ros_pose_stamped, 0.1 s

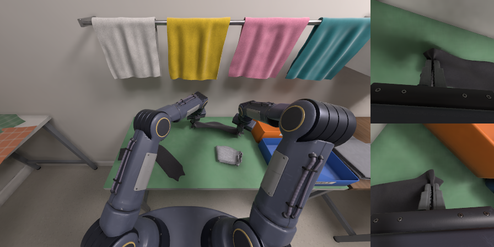R 566 -345 51, 26 -23 -94, -67 -74 -1, 3. L 646 -56 51, 31 7 -95, 20 -98 0, 3. Base. Head 0 45. Camera 55 -1 622, 70 0 -71, 0 -100 0
right_pose: {position: {x: 0.5663, y: -0.3448, z: 0.0512}, orientation: {x: 0.919, y: -0.355, z: 0.163, w: 0.060}}
right_gripper: {position: 0.0032}
left_pose: {position: {x: 0.6458, y: -0.0558, z: 0.0512}, orientation: {x: -0.982, y: -0.102, z: -0.158, w: 0.017}}
left_gripper: {position: 0.0032}
base: {forward: 0.0000, left: 0.0000, turn_left: 0.000}
head: {pan: 0.001, tilt: 0.786}

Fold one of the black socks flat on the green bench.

right_pose: {position: {x: 0.5523, y: -0.3368, z: 0.0701}, orientation: {x: 0.919, y: -0.354, z: 0.162, w: 0.061}}
right_gripper: {position: 0.0011}
left_pose: {position: {x: 0.6319, y: -0.0478, z: 0.0703}, orientation: {x: -0.982, y: -0.102, z: -0.157, w: 0.017}}
left_gripper: {position: 0.0016}
base: {forward: -0.0001, left: 0.0001, turn_left: 0.000}
